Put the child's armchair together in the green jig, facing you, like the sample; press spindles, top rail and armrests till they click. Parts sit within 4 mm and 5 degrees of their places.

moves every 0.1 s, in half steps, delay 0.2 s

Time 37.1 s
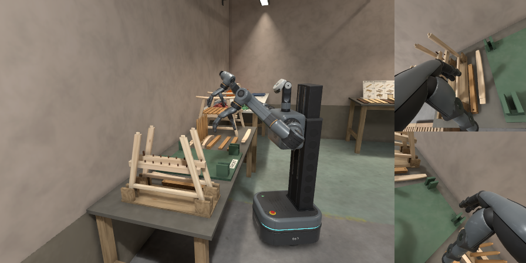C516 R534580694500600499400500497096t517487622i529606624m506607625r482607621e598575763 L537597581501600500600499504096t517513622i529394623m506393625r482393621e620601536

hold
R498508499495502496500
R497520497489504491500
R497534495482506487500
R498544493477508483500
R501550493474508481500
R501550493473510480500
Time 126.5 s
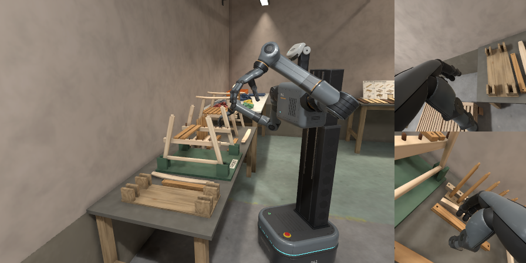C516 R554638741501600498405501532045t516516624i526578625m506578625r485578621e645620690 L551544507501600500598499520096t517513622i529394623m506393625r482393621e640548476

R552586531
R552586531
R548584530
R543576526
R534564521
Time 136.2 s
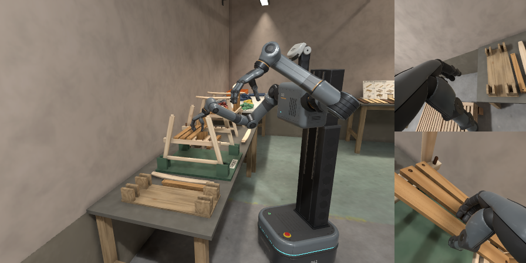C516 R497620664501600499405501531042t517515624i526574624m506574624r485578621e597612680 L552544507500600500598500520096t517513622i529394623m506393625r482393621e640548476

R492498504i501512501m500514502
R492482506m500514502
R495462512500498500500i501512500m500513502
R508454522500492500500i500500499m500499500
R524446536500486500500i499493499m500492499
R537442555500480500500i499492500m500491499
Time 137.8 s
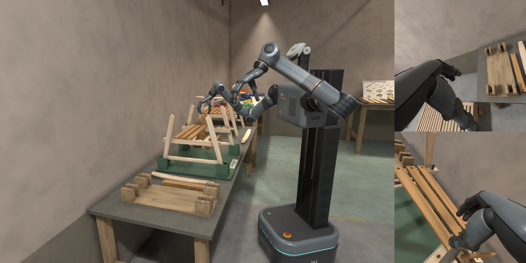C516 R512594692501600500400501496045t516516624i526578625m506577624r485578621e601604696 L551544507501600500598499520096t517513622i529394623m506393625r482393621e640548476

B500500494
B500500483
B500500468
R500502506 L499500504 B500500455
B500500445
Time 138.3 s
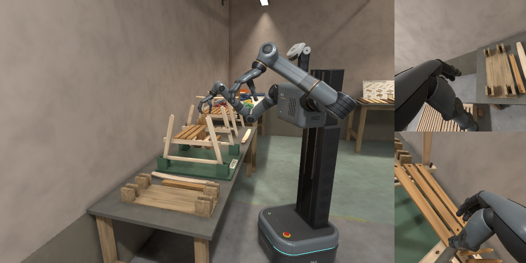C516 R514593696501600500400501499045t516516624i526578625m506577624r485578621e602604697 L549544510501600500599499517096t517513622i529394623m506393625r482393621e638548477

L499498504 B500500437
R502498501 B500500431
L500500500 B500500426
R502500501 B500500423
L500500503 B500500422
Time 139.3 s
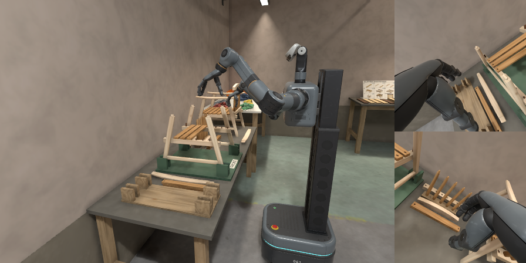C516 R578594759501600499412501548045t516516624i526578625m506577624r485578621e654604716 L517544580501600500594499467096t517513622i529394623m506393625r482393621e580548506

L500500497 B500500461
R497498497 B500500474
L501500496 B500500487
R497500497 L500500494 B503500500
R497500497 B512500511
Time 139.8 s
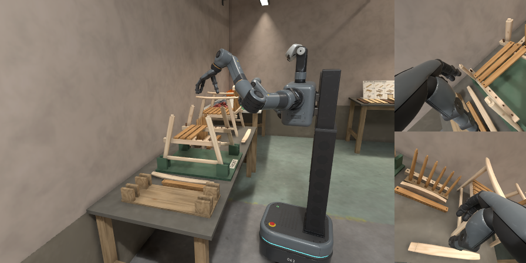C516 R602594771501600499421501561045t516516624i526578625m506577624r485578621e673604717 L515544603501600500588499453096t517513622i529394623m506393625r482393621e564548522

B526501522
L492504501 B539501532
R487506502500498497500 B549502539
B557502545
B561503549
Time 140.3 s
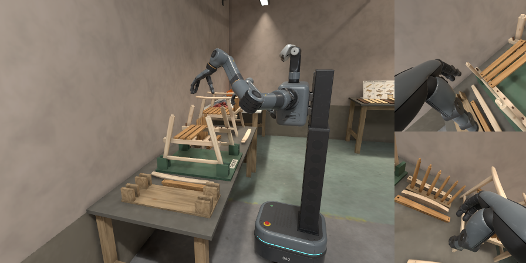C516 R580593771501600499416501555045t516516624i526578625m506577624r485578621e659605721 L505544598500600500591500459096t517513622i529394623m506393625r482393621e560548521

B563503550
L500500497 B561503548
B556502543
B548502537
B537501529
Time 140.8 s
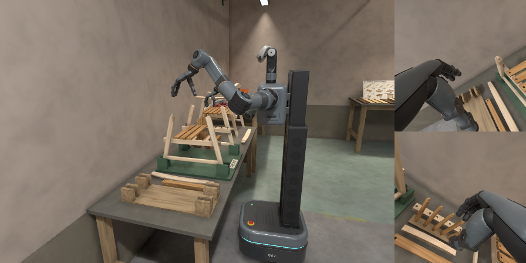C516 R520594765502600499408502538045t516516624i526578625m506577624r485578621e608604731 L478544581501600500597499477096t517513622i529394623m506393625r482393621e548548516

B525501519
L507496501 B512500508
R509496502 L507496504
hold
hold
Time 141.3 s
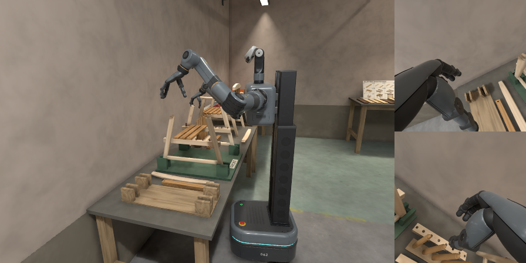C516 R494594759502600499405502531045t516516624i526578625m506577624r485578621e580604732 L467545572501600500599499484096t517513622i529394623m506393625r482393621e540548512

hold
hold
R499522492t500505500i500496500m500496500r500495500 B500500500
R500544484i500495500m500495500
R499564476500502500500t500505500r500495500
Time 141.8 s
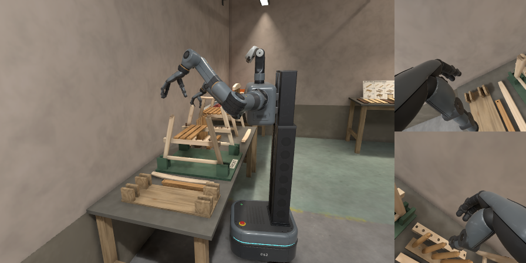C516 R495594759502600499405502531045t516516624i526578625m506577624r485578621e580604732 L467544573501600500599499484096t517513622i529394623m506393625r482393621e540548512

R497576469t500503499m500499500
R496574471501502498500t501508498i500496499m500498499
R498560477t500501500i500499500m500499500
R500534487500502500500t500499500
R501512496
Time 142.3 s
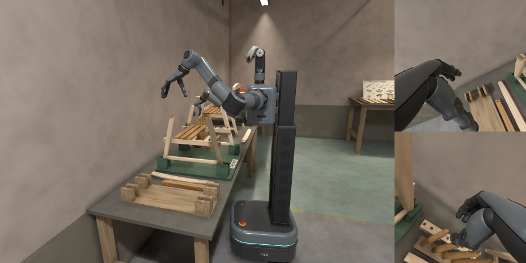C516 R494612752502600500405502532031t517524623i526571624m506572624r485573621e587612726 L467544573501600500599499484096t517513622i529394623m506393625r482393621e540548512

hold
hold
R501516498
R503532500499500502500
R503542500
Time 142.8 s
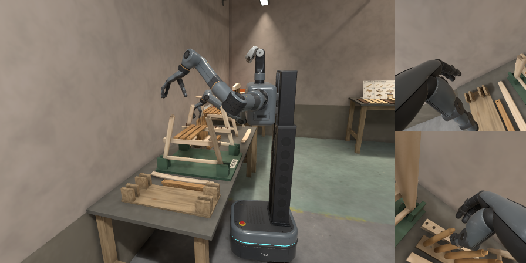C516 R494615751502600500406502533034t517522623i526572625m506572624r485572621e589614724 L467544573501600500599499484096t517513622i529394623m506393625r482393621e540548512

R502544501
R502544501
R500538500
R500520500
R500506500
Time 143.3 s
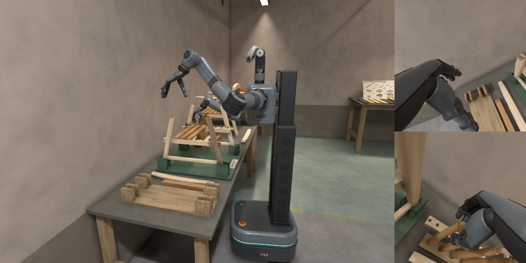C516 R495626751502600499406502533034t517522623i526572625m506572624r485572621e594616721 L467544573501600500599499484096t517513622i529394623m506393625r482393621e540548512

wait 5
R503500500
hold
hold
hold
Rt500504500i500495500m500495500r500495500
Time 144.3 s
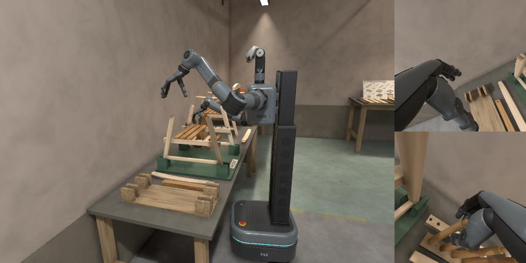C516 R495628751501600499406502533034t517522623i526572625m506572624r485572621e595617720 L468544573501600500599499484096t517513622i529394623m506393625r482393621e540548512

hold
Rm500495500r500495500
Rt500503500i500495500m500495500r500495500
Rt500503500i500495500m500495500r500495500
Rt500503500i500495500m500495500r500495500
Rt500503500i500495500m500495500r500495500
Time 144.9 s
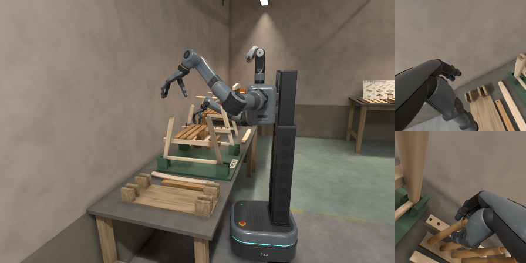C516 R495628751501600499406502533023t517526623i525566625m506565624r486566621e595617720 L468544573501600500599499484096t517513622i529394623m506393625r482393621e540548512

Rt500503500i500495500m500495500r500495500
Rt500504500i500495500m500495500r500495500
Rt500504500
Rt500502500i500499500
Rt501508498i500495498m500498499r500495500
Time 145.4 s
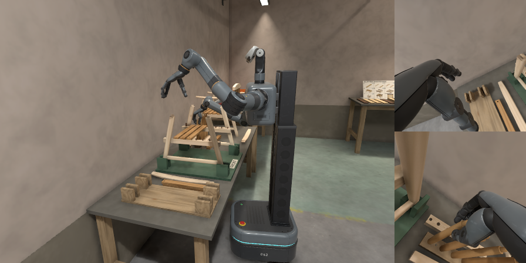C516 R495628751501600499406502533012t517530623i525559625m506558625r486558621e595617720 L468544573501600500599499484096t517513622i529394623m506393625r482393621e540548512

Rt502517495i499490496m500496498
Rt503524491i499486494m500494497
R500488500m500493497
R500470500t503524491i499485494m500491496r500498500
R500458500
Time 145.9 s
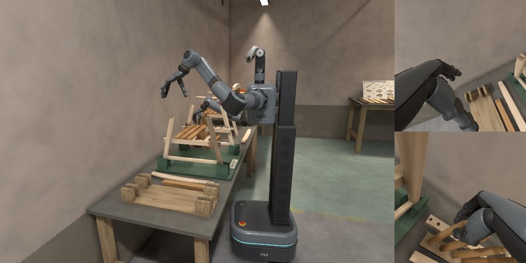C516 R495628751501600499406502533007t516534623i524557624m506557625r487553621e595617720 L467544573501600500599499484096t517513622i529394623m506393625r482393621e540548512

R497456500i499484494m500490496
R487466502i499485494
R474480506
R457494511t504521492i499487495m500491496
R442502513t504518493i499488495m500492496
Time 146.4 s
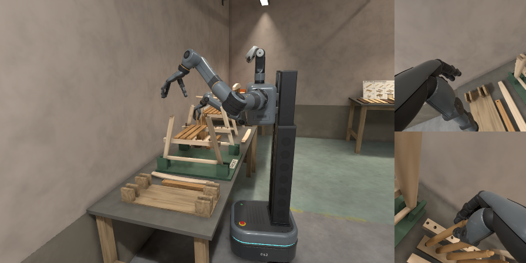C516 R493619752501600499406502533006t516534623i524557624m506557625r487551621e591615723 L468544573501600500599499484096t517513622i529394623m506393625r482393621e540548512

R439508514t504517494i499489496
R442508513500500500500t503516494i499490496
R457506511t503516495m500493497
hold
R497500500
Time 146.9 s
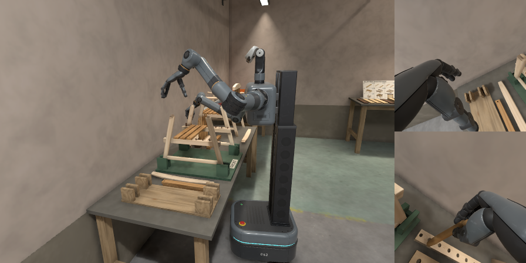C516 R479620755502600499406503533007t516533623i524557625m506557625r487551621e579610725 L467544573501600500599499484096t517513622i529394623m506393625r482393621e540548512

hold
hold
R500506500500500503500
R498510499502500504500
R500508500
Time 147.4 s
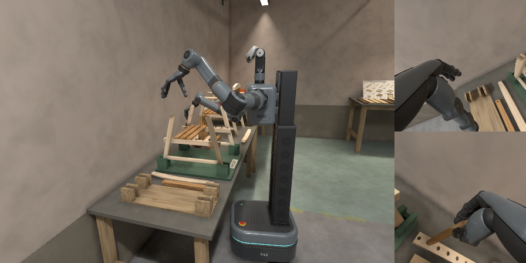C516 R477620755502600499406502533007t516533623i524557624m506557625r487551621e577609725 L468544573501600500599499484096t517513622i529394623m506393625r482393621e540548512

R501502498502500501500t503517494
hold
hold
R499498502t503518494i499489496m500492496
R499500502498500499500
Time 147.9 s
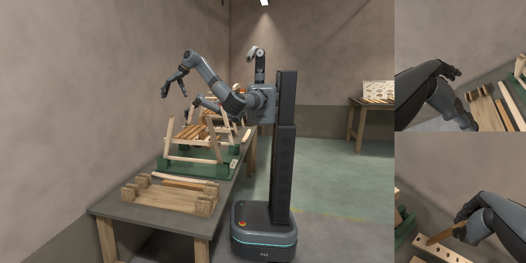C516 R477622755500600500406500533007t516533623i524557624m506557625r487551621e578610725 L468544573501600500599499484096t517513622i529394623m506393625r482393621e540548512

R500512500
R500522500
R500520500
hold
hold
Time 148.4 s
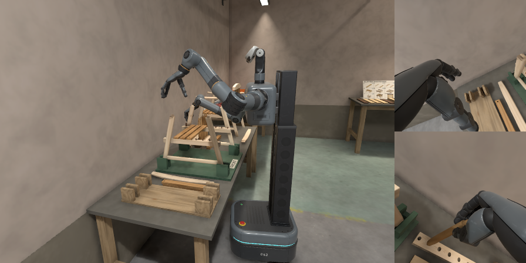C516 R477624755500600500406501533007t516533623i524557625m506557625r487551621e578611724 L468544573501600500599499484096t517513622i529394623m506393625r482393621e540548512

hold
R500504500t505527489i499484493m500490495
R500512500t506534484i498480491m500487494
R500516500t506534483i498479490m500487493
R500514500t506535483i498478490m500485493r500498500
R502516501
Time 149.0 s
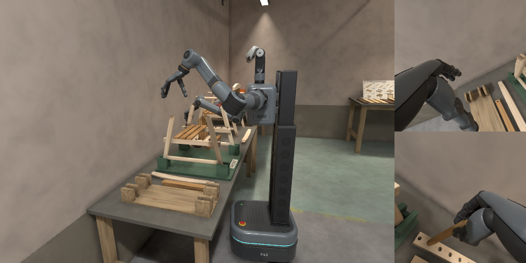C516 R477626755500600500406500533006t517534623i524557625m506557625r487551621e579611724 L468544573501600500599499484096t517513622i529394623m506393625r482393621e540548512

R502522501
R502528501
R502532501
R502532501t505535483m500487494
R502530501
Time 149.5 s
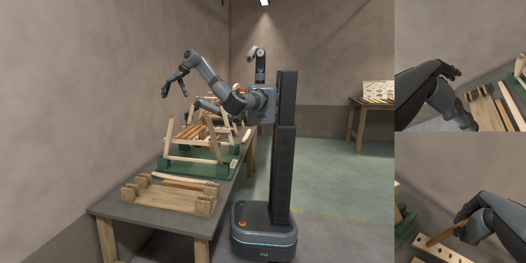C516 R477627755499600500406499533005t516535623i524556625m506557625r487549621e579612723 L468544572501600500599500484096t517513622i529394623m506393625r482393621e540548512

R502518501
R500506503
R500504503
R502504501
hold
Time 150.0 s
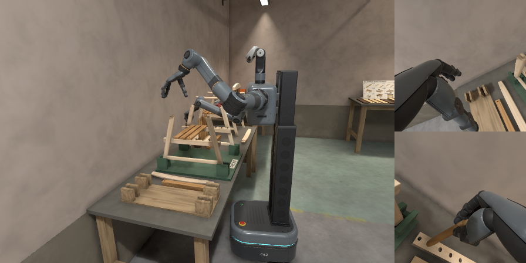C516 R477627755500600500406500533005t516535623i524556625m506557625r487549621e579612723 L468544572501600500599499484096t517513622i529394623m506393625r482393621e540548512

hold
Rt504527488i499483492m500490495
R499504502t501510497i500494498m500496498
Rt500499500i500501500m500501500r500501500
Rt500499500i500501500m500501500r500502500
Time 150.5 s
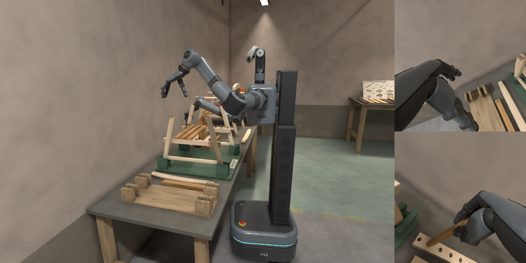C516 R477627755500600500406500533006t516535623i524556625m506557625r487549621e579611724 L468544573501600500599499484096t517513622i529394623m506393625r482393621e540548512

Rt500499500i500502500m500502500r500503500
Rt500499500i500502500m500502500r500503500
Rt500495500i501507500m500507500r499507500
Rt501489500i501513500m500512499r498518501
Rt502486500m500512499r499515500
